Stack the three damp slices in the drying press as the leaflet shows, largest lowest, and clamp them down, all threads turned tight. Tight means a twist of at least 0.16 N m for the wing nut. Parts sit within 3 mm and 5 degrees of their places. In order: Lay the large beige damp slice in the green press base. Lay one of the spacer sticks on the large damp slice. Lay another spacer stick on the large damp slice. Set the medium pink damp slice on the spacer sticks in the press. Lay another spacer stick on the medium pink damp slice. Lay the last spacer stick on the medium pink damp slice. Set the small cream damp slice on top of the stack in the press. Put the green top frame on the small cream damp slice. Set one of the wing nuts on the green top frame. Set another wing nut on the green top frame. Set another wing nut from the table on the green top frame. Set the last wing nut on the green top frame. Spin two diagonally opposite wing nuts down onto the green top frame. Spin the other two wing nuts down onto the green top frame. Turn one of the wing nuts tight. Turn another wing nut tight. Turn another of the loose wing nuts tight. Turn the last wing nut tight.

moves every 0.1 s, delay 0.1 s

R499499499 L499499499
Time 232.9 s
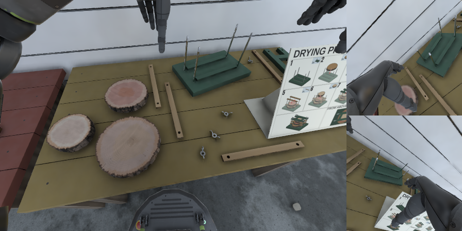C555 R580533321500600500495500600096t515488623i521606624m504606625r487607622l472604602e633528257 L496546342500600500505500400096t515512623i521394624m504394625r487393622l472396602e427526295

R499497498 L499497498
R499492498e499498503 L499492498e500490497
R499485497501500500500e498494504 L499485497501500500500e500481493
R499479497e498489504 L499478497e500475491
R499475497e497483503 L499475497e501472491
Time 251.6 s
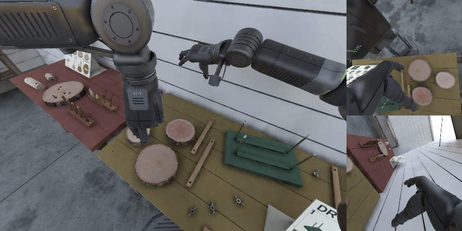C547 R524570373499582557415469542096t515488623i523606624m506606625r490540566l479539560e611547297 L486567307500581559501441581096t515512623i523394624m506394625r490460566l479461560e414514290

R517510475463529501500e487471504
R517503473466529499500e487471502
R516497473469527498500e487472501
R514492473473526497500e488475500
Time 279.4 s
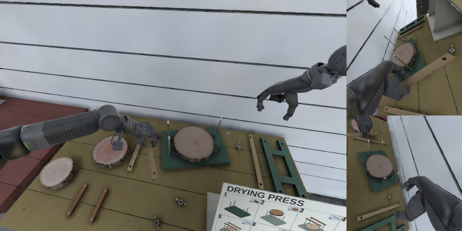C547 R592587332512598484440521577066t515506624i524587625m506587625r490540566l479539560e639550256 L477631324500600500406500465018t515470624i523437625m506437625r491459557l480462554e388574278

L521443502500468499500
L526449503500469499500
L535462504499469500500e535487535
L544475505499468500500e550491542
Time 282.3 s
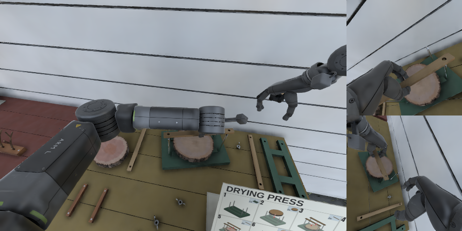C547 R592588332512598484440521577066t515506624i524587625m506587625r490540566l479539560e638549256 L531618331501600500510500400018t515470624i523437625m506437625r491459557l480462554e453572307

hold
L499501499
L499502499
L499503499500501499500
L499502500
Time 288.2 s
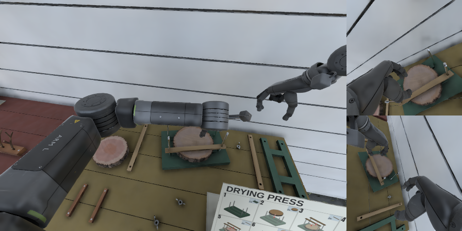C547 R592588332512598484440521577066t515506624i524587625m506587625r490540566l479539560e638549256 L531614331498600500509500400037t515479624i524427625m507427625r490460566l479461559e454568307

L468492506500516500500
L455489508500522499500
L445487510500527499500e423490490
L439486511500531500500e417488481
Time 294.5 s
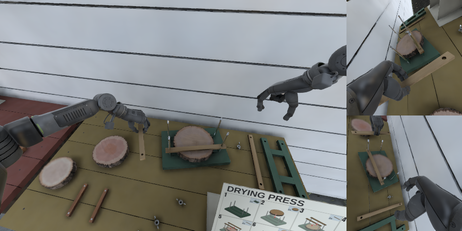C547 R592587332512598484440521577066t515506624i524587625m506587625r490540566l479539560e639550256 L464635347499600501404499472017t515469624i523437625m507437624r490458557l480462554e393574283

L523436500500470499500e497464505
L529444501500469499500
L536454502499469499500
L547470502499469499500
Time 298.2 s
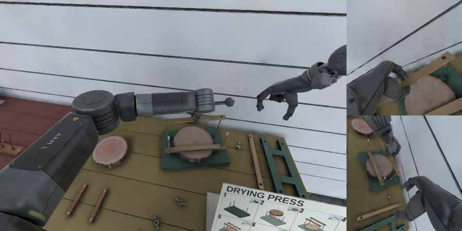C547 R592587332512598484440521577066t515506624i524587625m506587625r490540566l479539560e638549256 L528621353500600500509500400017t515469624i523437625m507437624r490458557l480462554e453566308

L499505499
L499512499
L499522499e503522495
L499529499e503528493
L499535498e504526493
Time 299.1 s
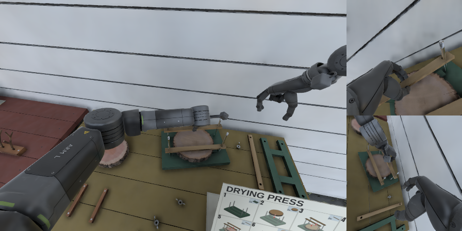C547 R592588332512598484440521577066t515506624i524587625m506587625r490540566l479539560e638549256 L528641353500600499509499400017t515469624i523437625m507437625r490458557l480462554e455580304

L499519499
L499511499
L498506499
hold
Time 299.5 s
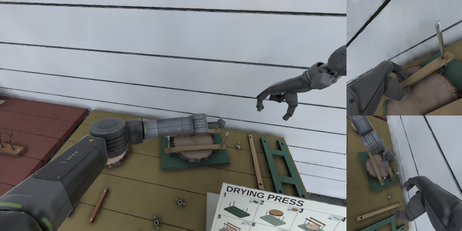C547 R592587332512598484440521577066t515506624i524587625m506587625r490540566l479539560e638549256 L528649353500600499509500400017t515469623i523437625m507437625r490458557l480462554e456586302

L499499499
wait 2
Lt501493498i499504499m500503499l500500501
Lt501500500i500501500m500501500l500500501
Lt500501500i500499500m500499500l501500500
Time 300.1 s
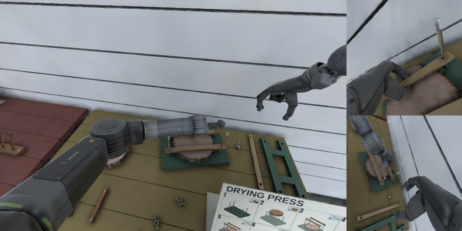C547 R592587332512598484440521577066t515506624i524587625m506587625r490540566l479539560e638549256 L528650353500600500509500400018t516469624i523436625m507436625r490458557l479462554e456587301

Lt500501500i500498500m500498500l501500500
Lt500502500i500497500m500497500
Lt500502500i500497500m500497500
Lt500507500i500494500m500494500r500501504l500500501
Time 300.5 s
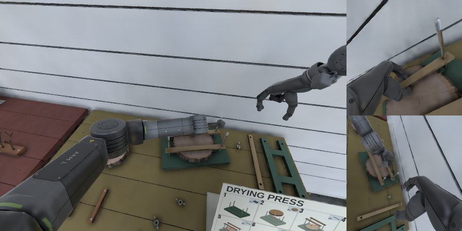C547 R592587332512598484440521577066t515506624i524587625m506587625r490540566l479539560e638549256 L528650353500600500509500400023t516472624i523434625m507434625r490458557l479462554e456586301

Li500494500m500494500l500500503
hold
Lt500503500r500501505
L499497499m499499500l500500501
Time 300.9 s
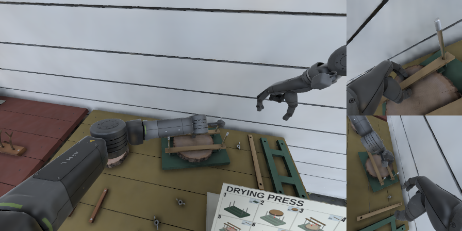C547 R592587332512598484440521577066t515506624i524587625m506587625r490540566l479539560e638549256 L528650353500600500509500400035t515478624i523428625m507428625r490459561l479462556e456586301

L499494499r500500504l500500501
L499484499r500500502
L499472499r500500502l500499501
L499460499
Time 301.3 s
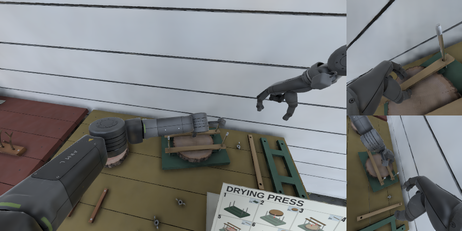C547 R592587332512598484440521577066t515506624i524587625m506587625r490540566l479539560e638549256 L528646353500600500509500400037t515479624i523427625m506427625r490460565l479462558e456586302

L499450499l500499501e496475509
L499444499e497471510
L499443499l501500501e499471509
L499453499e500477506
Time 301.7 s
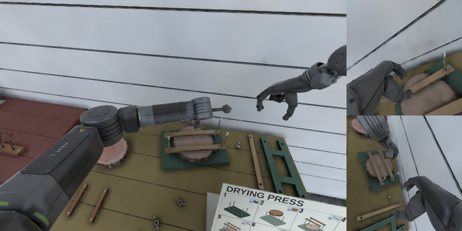C547 R592588332512598484440521577066t515506624i524587625m506587625r490540566l479539560e639549256 L528627353500600500509500400037t515479624i523427625m506427625r490460566l478461559e454577305

L499464499e502478505
L499479499e501483503
L499490499
L499497499
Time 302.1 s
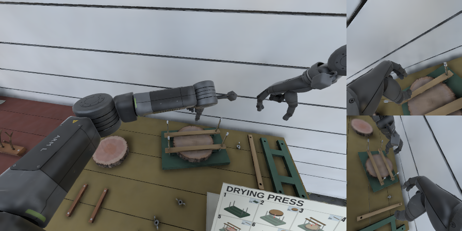C547 R592587332512598484440521577066t515506624i524587625m506587625r490540566l479539560e638550256 L528614353500600500509500400037t515479624i523427625m506427625r490460566l479461559e453568307

hold
hold
L499496499
L499493499
L499491499
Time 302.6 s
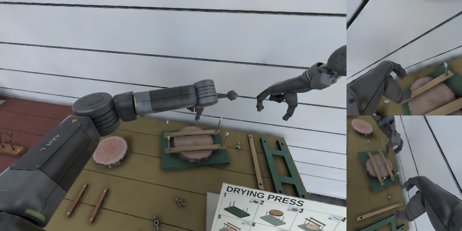C547 R592588332512598484440521577066t515506624i524587625m506587625r490540566l479539560e638549256 L528614353500600500509500400037t515479624i523427625m506427625r490460566l479461559e453568307

L499492499
L499494499
hold
hold
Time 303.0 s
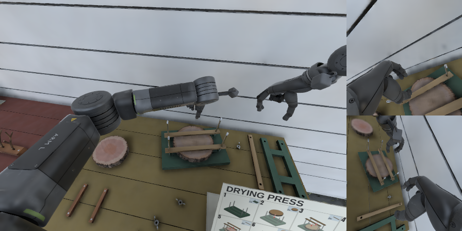C547 R592588332512598484440521577066t515506624i524587625m506587625r490540566l479539560e638549256 L528611353500600500509500400037t515479624i523427625m506427625r490460566l479461559e453566308

hold
B499503498
B496511494
B492523488
L495498497 B488535482
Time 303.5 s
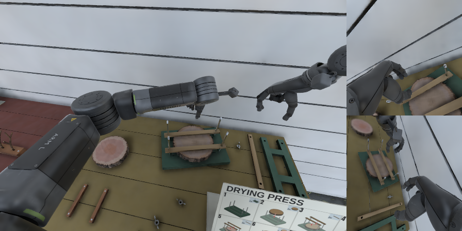C547 R591588331512598483440521577066t515506624i524587625m506587625r490540566l479539560e637549255 L528612353500600499509499400037t515479624i523427625m506427625r490460566l479461559e452566307

B485546477
B483554473
B482559470
B481561468
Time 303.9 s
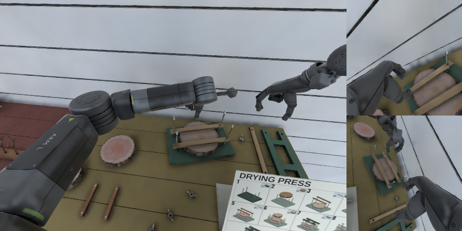C547 R590587331513598484440521577066t515506624i524587625m506587625r490540566l479539560e638549256 L527611353500600500510500400037t515479624i523427625m506427625r490460566l479461559e451566308

B481561468
B482558470
B484552473
B486544477
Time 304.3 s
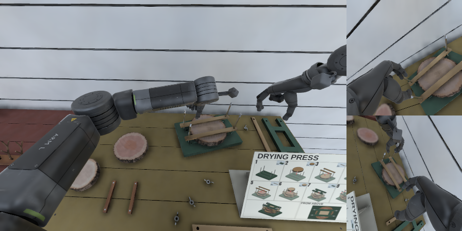C547 R592587332513598484440521577066t515506624i524587625m506587625r490540566l479539560e639549256 L529611354500600500509500400037t515479624i523427625m506427625r490460566l479461559e454566308

B488535482
B492523488
B496511494
hold
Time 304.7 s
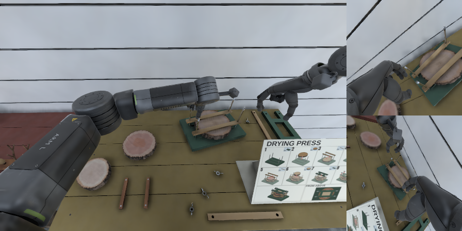C547 R593587332513598484440521577066t515506624i524587625m506587625r490540566l479539560e640550256 L529611354500600500509500400037t515479624i523427625m506427625r490460566l479461559e456566309

hold
hold
hold
hold
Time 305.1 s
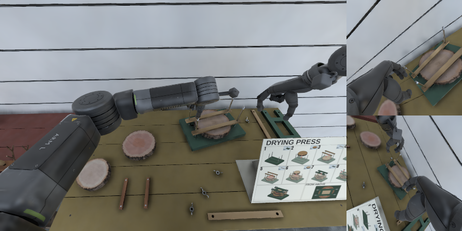C547 R592588332512598483440521577066t515506624i524587625m506587625r490540566l479539560e638550255 L529612353500600499509500400037t515479624i523427625m506427625r490460566l479461559e453566307

hold
hold
hold
hold
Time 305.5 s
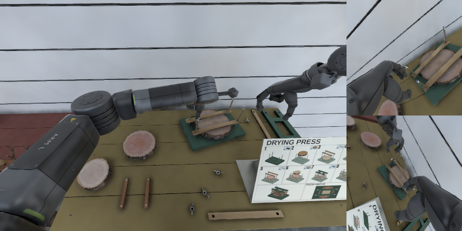C547 R592587332513598484440521577066t515506624i524587625m506587625r490540566l479539560e639549256 L528611353500600500509500400037t515479624i523427625m506427625r490460566l479461559e454566308

hold
R491501500499504500500t500502500i500497500m500498500 L491501498499496499500t500503500i500497500m500497500e496496501
R482503501498508499500t500504500m500499500 L480505497497492498500t500508500i500492500m500492500e489493502
R468508503497514498500t500512500i500494500m500495500r500501498l500500498 L465511497494485496500t500511500i500489500m500489500e479500501
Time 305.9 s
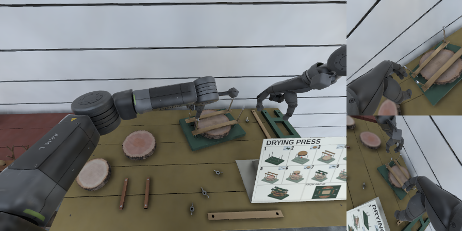C547 R591588332512598483441521578066t515506624i524586625m506587625r490540566l479539560e638549256 L528612353500600499511499401038t515480624i523427625m506426625r490460566l479461559e452566308

R457512505496520498500t500503500i500498500m500499500r500501500l501500500 L453516495491479495500e469510498
R447515507495525498500t500499500i500501500m500499500 L442520494488473494500e463518495
R442517508494529498500r500500501l500500501 L437522493487471494500e458518492
R438518508493531498500 L434523493487469494500e456519489
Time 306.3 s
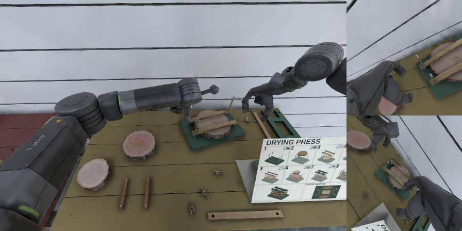C547 R576593334509596475463527589057t515512624i524583625m506585625r490541566l479539559e634548267 L511618351508599490536487408059t515490624i523416625m506416625r490460566l479461559e441569307

R438518508493531499500 L434523493488470493500e454519485
R439518508494531500500 L433524492489469492500e452519481
R440518507494531501500 L433523491490470490500
R439519507494531502500 L432524490492469489500
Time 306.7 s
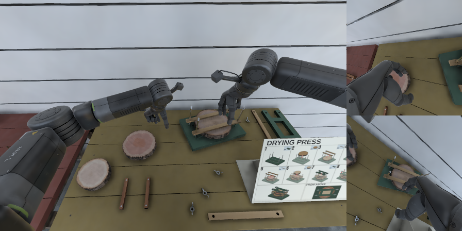C547 R552600336498593464502536593060t515510624i524584625m506585625r490541566l478539560e620546288 L486627348525595480568468434060t515491624i523416625m506416625r490460566l479461559e422576301

R440519507494531502500 L433523490494470488500
R441519506494531503500e448508534 L433524490495470487500e450512461
R442521506494531503500e448510529 L435523490495470487500e454510459
R444525506494531504500e450515524 L438522490496471488500e462511459
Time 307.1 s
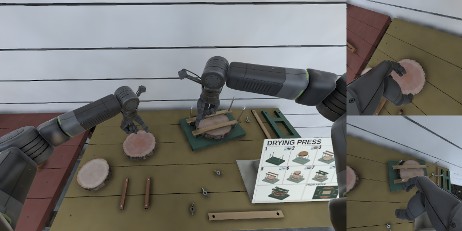C547 R528608339480589460539545581060t515510624i524584625m506585625r490541566l478539560e600549304 L461637344548587487582451470060t515491624i523416625m506416625r490460566l479461559e402583287

R447532505495531505500e453522518 L446520491496474489500e470509463
R452536504496531506500 L459514493497481492500
R455541504497531506500 L474509495498488494500
R457544503497531506500 L489504497499494497500
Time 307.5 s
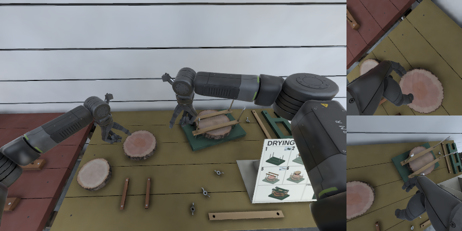C547 R506620341459585467565553555060t515510624i524584625m506585625r490541566l478539560e582556312 L440645341563578503578437502060t515491624i523416625m506416625r490460566l479461559e390586272

R458544503498530507500
R461541502498528506500 L501499499
R466535502498525505500e468524497
R475525501499519504500
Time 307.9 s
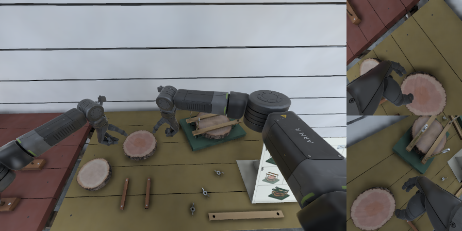C547 R487638343442579484576561523060t515510624i524584625m506585625r490541566l478539560e567570313 L437646341565576505576435507060t515491624i523416625m506416625r490460566l479461559e389586270

R484516500500513503500
R493507500500506502500
R498502499
hold
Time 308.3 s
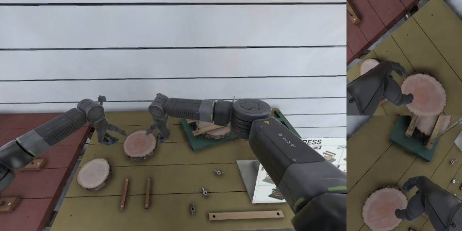C547 R480646344436577495577564506060t515510624i524584625m506585625r490541566l478539560e560575311 L437646341564576505576435506060t515491624i523416625m506416625r490460566l479461559e389586270

hold
hold
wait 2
R503498500 L502498499
hold
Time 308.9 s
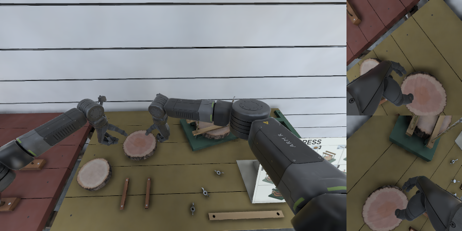C547 R479646344436577494576564507060t515510624i524584625m506585625r490541566l478539560e559575311 L437646341564576505576435506060t515491624i523416625m506416625r490460566l479461559e389586270

hold
hold
R500505499 L502505499
R499512499 L503511499
R498520498 L505519500
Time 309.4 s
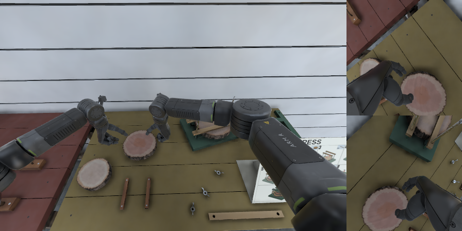C547 R480646344436577494576564507060t515510624i524584625m506585625r490541566l478539560e559575311 L438646341564576505576435506060t515491624i523416625m506416625r490460566l479461559e389586270

R497523499 L506522501
R495521499 L508521500
R493515498 L509515500
R492508498 L510507500
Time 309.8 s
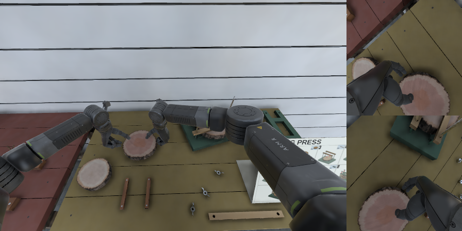C547 R478655344436577494576564507060t515510624i524584625m506585625r490541566l478539560e556580310 L440655341565576505576435506060t515491624i523416625m506416625r490460566l479461559e392590271

R491502498 L511502500
R490499499 L512499499
R489499498m500498501 L513499500501500500500t500500501
R488499497500500501500i500497501m500496501 L513500500i500503500m500504501
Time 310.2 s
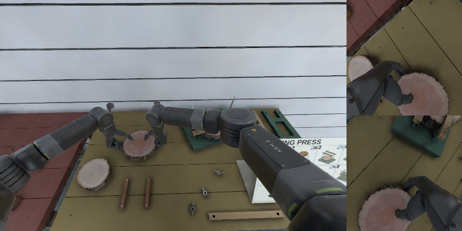C547 R475657344437577495577563506063t515510624i524586625m506588625r490541566l478539560e552582309 L442657342564577505577436507063t515491624i523413625m506412625r490460566l479461559e393592272

R489500497m500493501e491507496 L514500500m500506501
R490499497i499494501m500491500e494508496 L513499499i500506501m501508501
R491498496i499492501m500489500 L512498499i500508501m500511501
R491496496i499491501m500487500 L511496499i500510501m500512501
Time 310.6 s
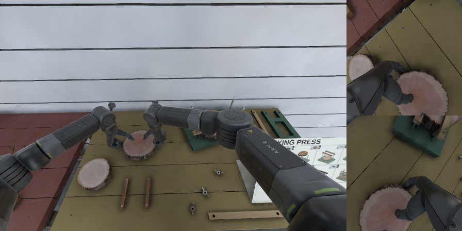C547 R474657345438579495578562506066t515509624i524590625m506591625r490541566l478539560e550583309 L443657342562578506578438507066t515491625i524410625m506409625r490460566l479461559e394592273

R492493496i499489500m501486500 L511494499i500511500m500514500
R492488496i499488500m501484499 L510489499i499512500m500516499
R493483496i499486500m500482499 L510484499i499514500m500518499
R493478496i499486500m500481498 L509479499i499514500m499519498
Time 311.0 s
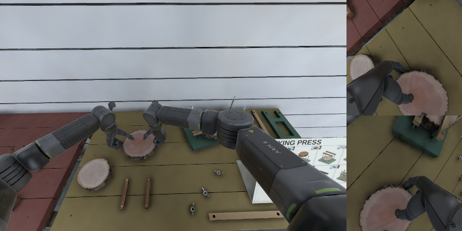C547 R475656344439579495579562506067t515509624i524590625m507592626r490541566l478539560e551582308 L443655341562578506578438507067t515491625i525410625m507408626r490460566l479461559e394591272

R494476496i499485500m500480498 L509477499i499515500m499519498
R493478496i498485499m500480497 L509479500m499520497
R492483496i498486499m500480497 L510484500i499514499m499519496
R491489497i498486499m499480496 L511490500m499519496
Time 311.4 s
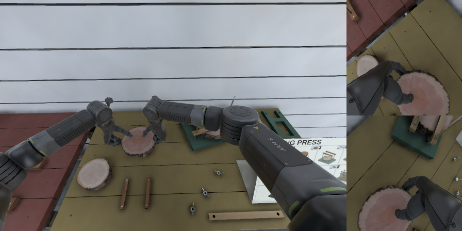C547 R475649344438579495578562506063t515509624i524586626m507588626r490541566l478539560e553579310 L442648341562578506578438507063t515491625i524414626m507412626r490460566l479461559e392589273

R491493496 Li499513499m500519496
Rm500480496
L512497499m500519497
R490496496m500480496
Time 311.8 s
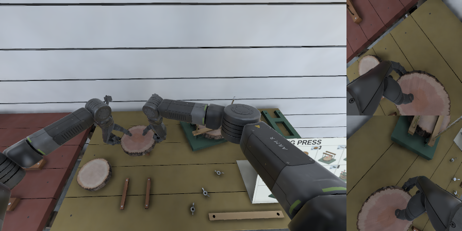C547 R476647344439579495579561506061t515509624i524584625m506587625r490541566l478539560e554578310 L442647341562579506578438507061t515491625i524416625m507414625r490460566l479461559e392588273

R491493497 L513494500i498511500
R494487498500500504500m500480496 L516488503500502497500m499519497e504496508
R498478501500502504500m500480496 L520478508500504496500
R503467504500503504500m500479496e510484505 L525468513501505496500m500520496
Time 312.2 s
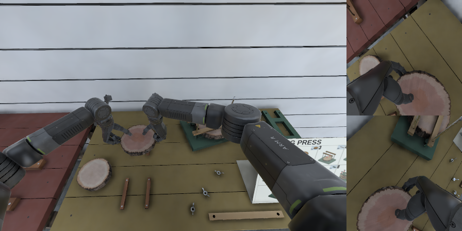C547 R476646345439579495579561506061t515509624i524584625m506586625r490541566l478539560e554578310 L442646341561579506578438507060t515491625i524416625m506414625r490460566l479461559e392587273

R507457508500504504500e513478506 L529458516501506496500
R510450510500504504500m500479496e514475506 L533452518501507497500
R511447510500505504500m500479496e514475505 L534448520500508497500m500520496
R511446510500505504500 L534447520500508497500i499510499
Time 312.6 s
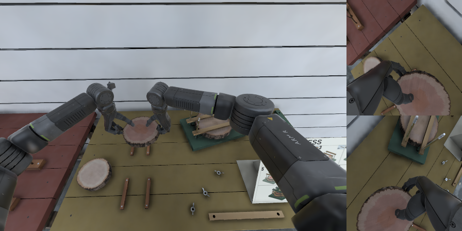C547 R482632349439579500579561500060t515509624i524583625m506586625r490541566l478539560e560570312 L448631348562579502579438503060t515491625i523417625m506414625r490460566l479461559e396582281

R510448510501505504500 L533449519501508496500
R508451509501505504500i498490500m500478496 L532453517501507496500m500521496
R505459507 L528461513500506496500i499509500
R501469504500502504500 L525470508500505496500
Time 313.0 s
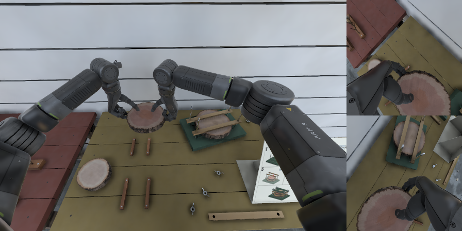C547 R489613354439579505579561494060t515510624i524583625m506586625r490541566l478539560e566561313 L456613356562579497579438496060t515491625i523417625m506414625r490460566l479461559e404574291

R497481502 L520482504
R492490499i499490499 Lm500522496
R490494498m500477495 L513496498
R489496497501499504500
